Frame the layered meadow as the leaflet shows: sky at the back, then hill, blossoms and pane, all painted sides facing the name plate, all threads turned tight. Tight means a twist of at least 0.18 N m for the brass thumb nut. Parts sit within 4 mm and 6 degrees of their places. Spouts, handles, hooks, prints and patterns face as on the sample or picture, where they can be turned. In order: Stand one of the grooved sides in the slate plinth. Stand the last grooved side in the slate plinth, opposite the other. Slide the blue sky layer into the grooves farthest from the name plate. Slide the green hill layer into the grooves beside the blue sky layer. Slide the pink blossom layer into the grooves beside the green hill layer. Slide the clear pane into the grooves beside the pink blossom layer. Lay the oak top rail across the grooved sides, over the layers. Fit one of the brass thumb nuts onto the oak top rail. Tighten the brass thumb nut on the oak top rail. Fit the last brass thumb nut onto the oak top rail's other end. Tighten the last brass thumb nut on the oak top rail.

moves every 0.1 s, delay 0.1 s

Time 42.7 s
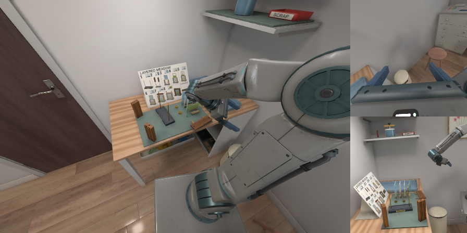C549 R565604329584550480470513405110e548527274

hold
R500498500
R500492500e500492500
R500484500e499483500
R500478500e501479500
R500474500e505480498
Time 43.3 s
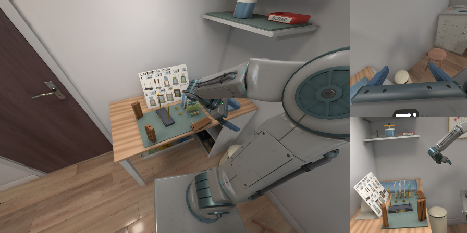C549 R565603329584550480470513405110e548528274

R500476500e504480499
R500479500e501480500
R500480500e499480500
R501481500e499480500
R501480499e500480500
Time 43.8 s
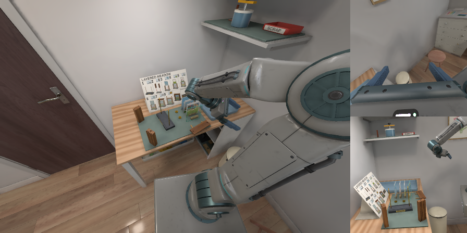C549 R565602329584550480470513405110e549529274

R500480500e499479500
R500481500e498479501
R500486500e494478502
R500493500e494485502
hold
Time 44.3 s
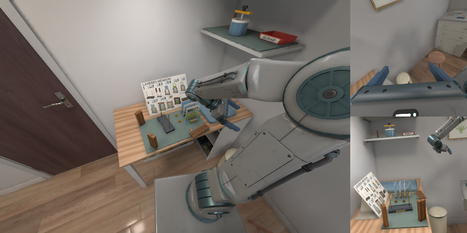C549 R566604329584550480470513405110e548528274

hold
R500499500
hold
hold
R492503501500497501500
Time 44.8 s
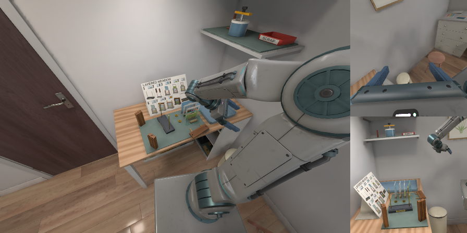C549 R565604329584550480470513405110e548527274

R482508503500494502500
R469513506500490503500
R457518508499486504500
R451521509499483505500e464495502
R449521509499483506500
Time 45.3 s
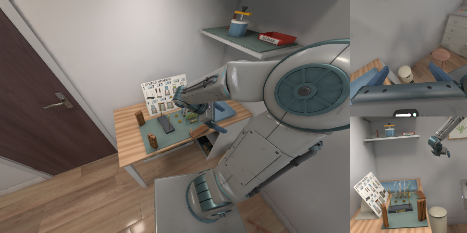C549 R550611332584554495487511401110e541526276

R448521509499483506500e432498480
R447521509498483505462e424503472
R447522509498483505500e438508478
R448523510497483506500e456509487
R449522509497483506500e466509491
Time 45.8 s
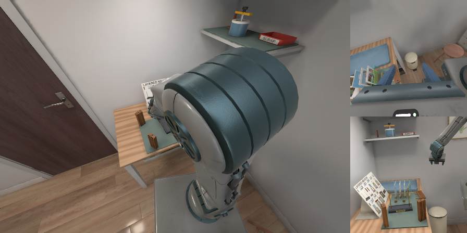C549 R525621337578561516515508401073e507527267

R448522508497483505500e470509493
R447522508497482505500
R448522508496483505500
R447521507496483504500
R447521507496483504500
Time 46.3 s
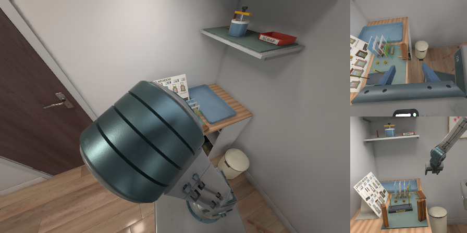C549 R493635341562570536547504412072e487533263

R448521507496483504500
R448521507495483504500e475516497
R448521507495483503500e472519494
R449520506496484502500e473519495
R459516505496487502500e478516496
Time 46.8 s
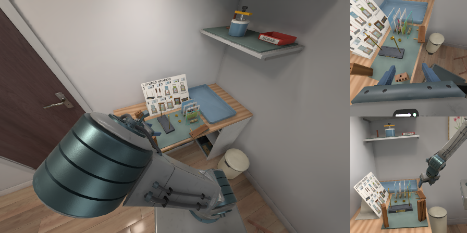C549 R465646345544576547572501431072e472542261

R471512503497490502500e486511498
R484506502498494502500e494505500
R494502501e499502501
Re501500501
hold
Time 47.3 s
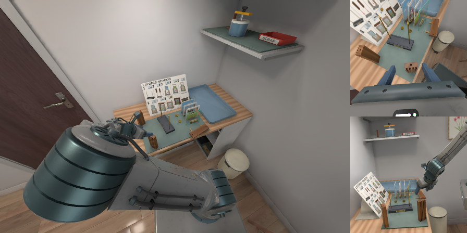C549 R453651347537579549580500440072e465547260

hold
R501492500
R501483500
R500475500
R500472500
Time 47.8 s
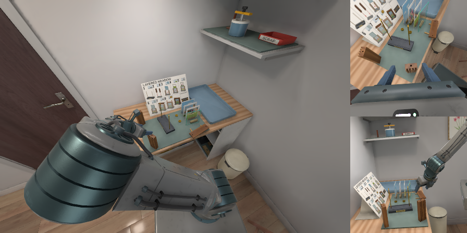C549 R454647347536579549580500440072e468545259

R500476500
R500482500
R500490500
hold
hold
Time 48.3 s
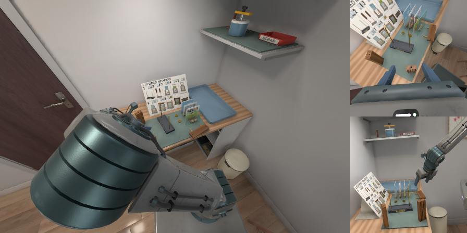C549 R454636347536579549580500440072e475540259

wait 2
R500499499501500500500
R498498498501500501500
R496496496501500502500
R494494494501500503500
R492492492502500504500
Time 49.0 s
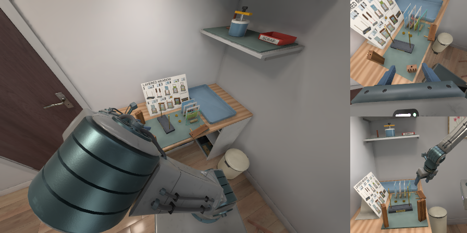C549 R453636346536579550580501440072e475540258

R491491490502500506500
R490490489502500507500
R489489487503500507500
R487488485503500508500
R486487484502500509500
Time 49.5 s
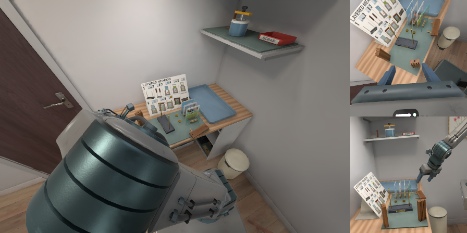C549 R447630340527580553579513441072e481537253

R488486483501501509500
R489484483501501509500
R491482485501500509500e522491493
R494480490501499508500e522492494
R498478495502499507500e523492497
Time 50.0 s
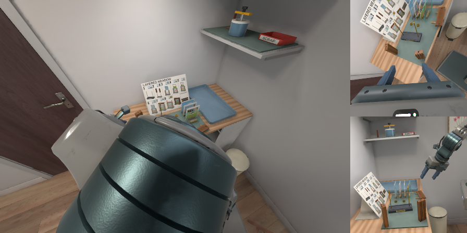C549 R441623332515582556576527441072e493532250

R501476499502500506500e524492500
R503476501501500505500e524493503
R504478503500499505500e523494505
R506481504500499504500e522494507
R507484505499500504500e521494510
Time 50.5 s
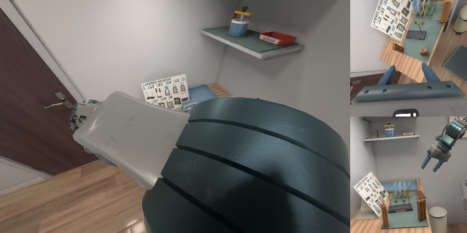C549 R441610331503582557572538442072e506528251

R507487506498500503500e519495513
R507491507498500502500e517496516
R507495508498500502500e515496518
R507499508497500501500e513497520
R507503509496500500500e509499521
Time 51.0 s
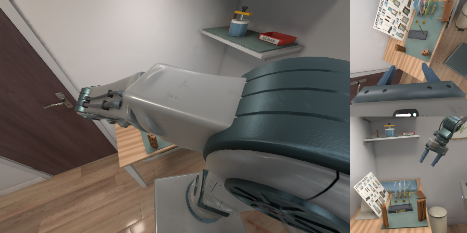C549 R445604334498584555571540441072e516525258

R506507509496501499500e506500522
R505511509497501498500
R505514509497500496500
R505516509496500496500e496501522
R504517508496500495500e493502519
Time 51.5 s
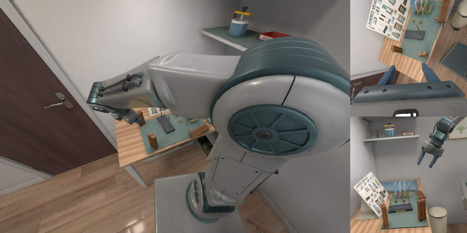C549 R448609339502587549571533438072e519525271

R503519506497500494500e490503519
R503520507498500494500e488504517
R503520506498500494500e486504515
R503520505499499493500e484505513
R503519504499499492500e483505511
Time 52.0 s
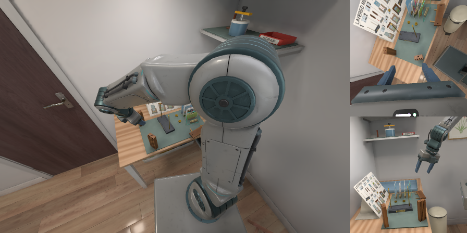C549 R450619342510589544574523437072e513527280

R504518504500500492500e483505509
R503517504500500493500e483505507
R503515503501499493500e483505505
R503513503501499493500e483505503
R503512502501499493500e484505501
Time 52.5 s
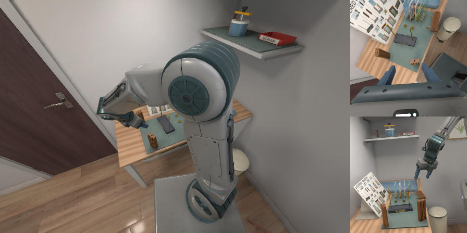C549 R451629345523587544578511438072e504530285

R503510502502499494500e485505500
R503509502502499494500e486505500
R502507502502499495500e487504499
R501505502502500496500e489504498
R502504502501500496500e490503498
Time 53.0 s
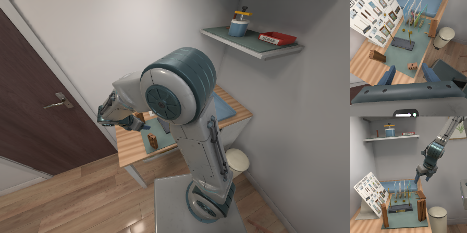C549 R453635346532582547580503440072e496532285

R502503502501499497500
R501502501501499498500
R501502500501500498500
hold
hold
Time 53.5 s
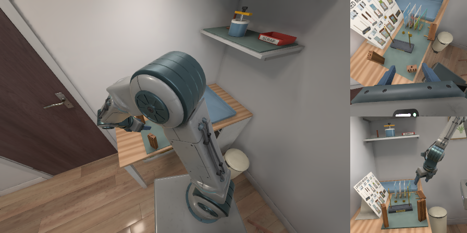C549 R453636347536579549580500440072e492533285

hold
R503510500500499500500
R505521500500499499500
R505534500500499499500
R504543500500498499500e476514508
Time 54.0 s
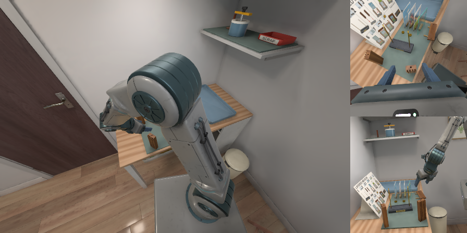C549 R455641347537579549581499441072e490535286

R503546500
R501544499499498499500
R501535500
R500524500500499500500
R500511499
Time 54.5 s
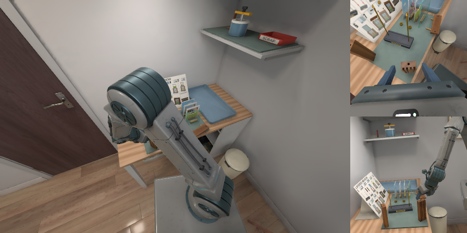C549 R456663346537579550582497443072e477543291

hold
R501500500
hold
hold
hold
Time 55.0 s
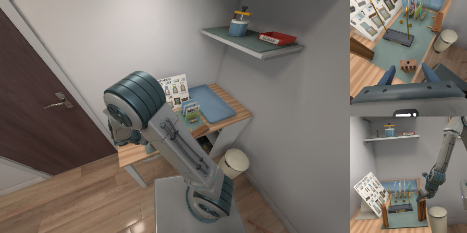C549 R456666346537578550582498443072e475545292

R502509503
R504518506
R505524508
R505525508
R505522507
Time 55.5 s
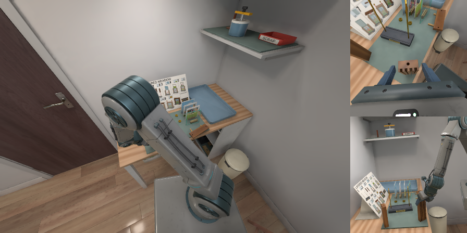C549 R458674349537578550582498443072e471549294

R504518505
R502510503
R501503501
hold
hold
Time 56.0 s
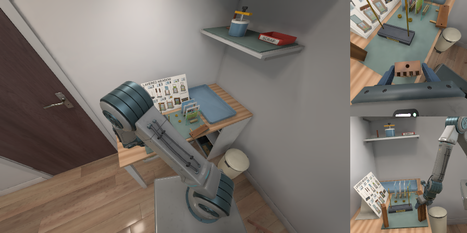C549 R460681351537578550582498443072e467554297

R500500500500500500460
R500500500500500500460
R500500500500500500460
R500500500500500500490
R500500500500500500490
R500500500500500500490
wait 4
R500490500500497501500
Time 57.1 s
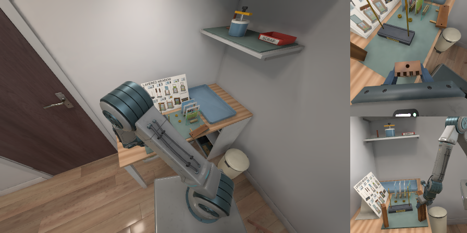C549 R459681351537578550582498443052e467554297

R499478501500493501500
R500466502500489500500
R499459504500486500500
R499457508500484500500
R500458512500483500500
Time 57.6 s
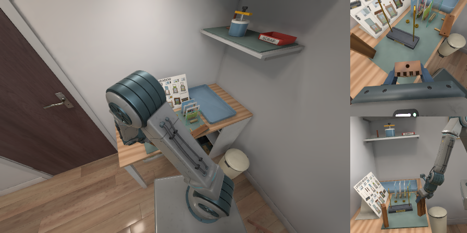C549 R459668352528579555590498457052e477544293

R501462516500483500500
R502466519500484500500
R502470523501484500500
R503474527501483500500
R503478530500483500500
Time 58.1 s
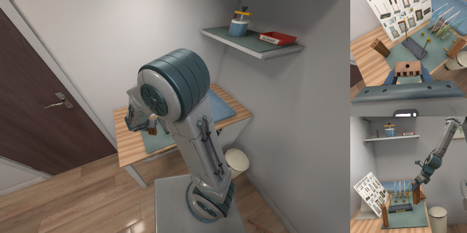C549 R459648361509579560599498487052e496533288

R504481532500483500500
R504483533500483500500
R504483533500483500500
R505484533500483500500
R505484532501484500500
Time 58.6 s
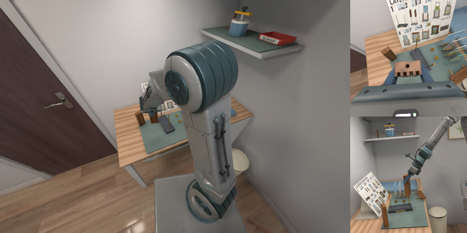C549 R460639376491580559599499516052e505531291

R504486529501485500500
R504487526500486500500
R504488523500488500500
R504490518501491500500
R502493512501494500500
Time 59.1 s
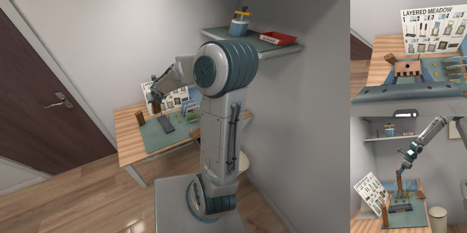C549 R462631393473580554590500544052e519533302

R501497505500497500500
hold
hold
hold
hold
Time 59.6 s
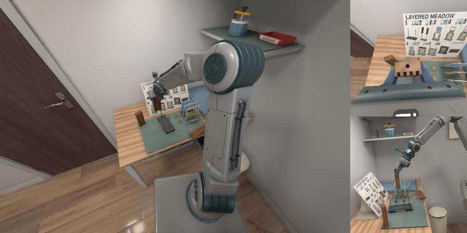C549 R463629396470580552587500549052e524534305

hold
R501500507
R502501516
R503501526
R503501532
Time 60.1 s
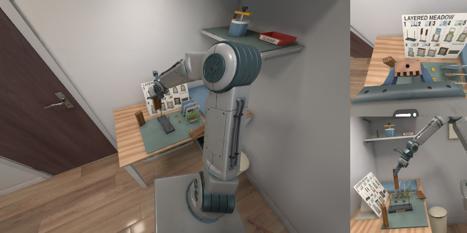C549 R463630401470580552587500549052e524535308

R503501533e512517528
R503501532e514518528
R504500526
R502500518
R500501508501499500500
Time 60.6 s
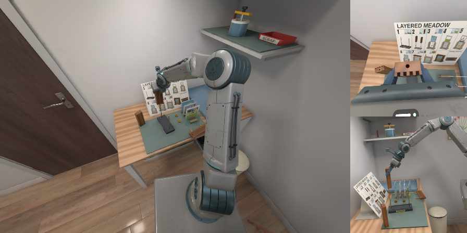C549 R465631417470580552587501549052e530544322

R500503502
hold
hold
hold
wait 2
R500502500
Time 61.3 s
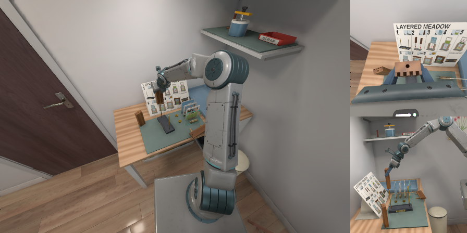C549 R465632418469579552587500550052e530545324

R500504501
R500504501
R501503500
R501502499
hold
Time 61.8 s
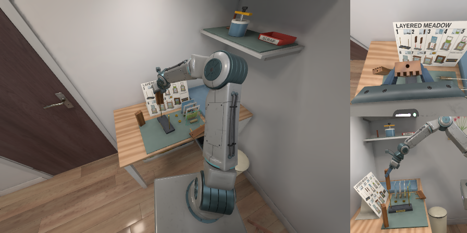C549 R465633419469580552587500550052e530546325

hold
hold
R500502500
R500505500
R500506500
R500506500
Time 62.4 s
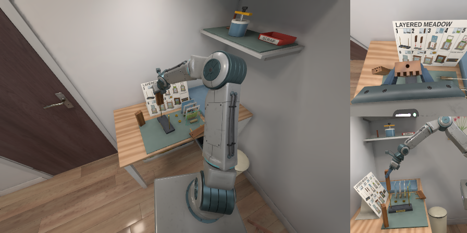C549 R465635419469579552587500550052e529546325

hold
hold
hold
R500500500
R500498500
hold
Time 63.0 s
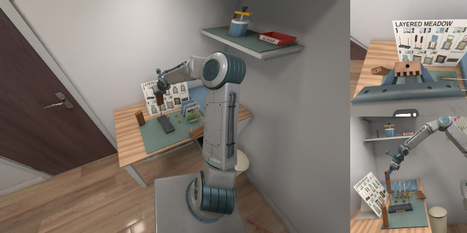C549 R465636419469579553587500550052e529546325

R501499501
R501501501
R500503500
R500503500
hold
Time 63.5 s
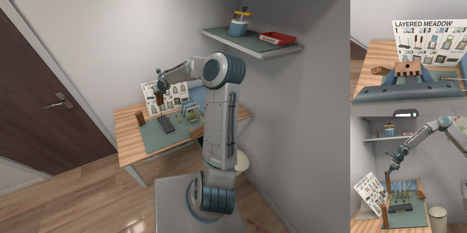C549 R465636419469579553587500550052e529547326

hold
R500500500
R500498500
hold
R500498499
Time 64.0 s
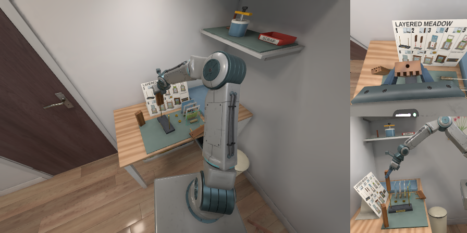C549 R465635419469580552587500550052e529546325

R500501499
R500504499
hold
R500501500
hold
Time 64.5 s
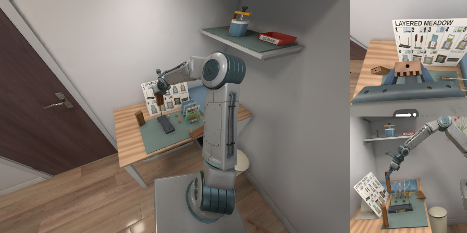C549 R465636419469579552587500550052e529547325

hold
R500510500
R500522499
R499534500
R500540500
R500543500
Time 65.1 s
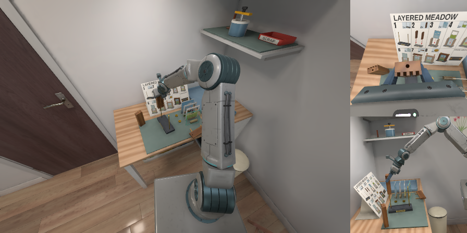C549 R465643418469579552587500550052e525549328

R500542499
R500541499
R500538500
R500529500
R501519500
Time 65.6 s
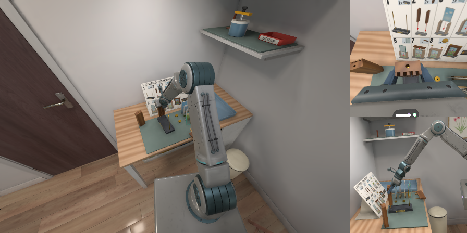C549 R465668418469580552587500550052e511556334

R501511500
R500508500
R500506500
R500505499
R500503500
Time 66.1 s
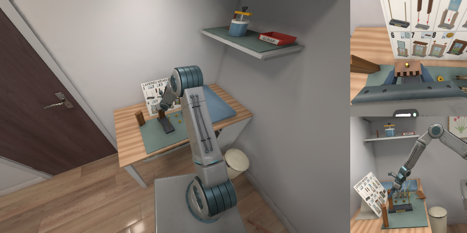C549 R465675418470580552587500550052e505560335

hold
hold
R500500500500500500515
hold
hold
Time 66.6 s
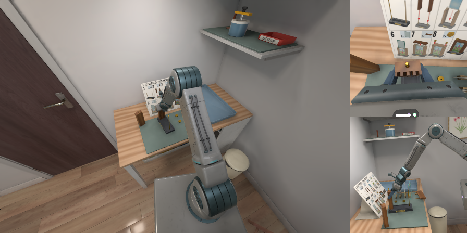C549 R465676418470580552587500550052e504561335

hold
hold
hold
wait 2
R501489500500502500500
R501476500500506500500
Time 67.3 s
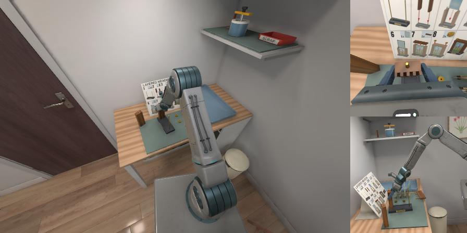C549 R465676418470580552587500550067e504561335

R502461500500509500500
R502452501500511500500
R502447501500513501500
R500446500500514500500e498477472
R496449498501516500500e487481471
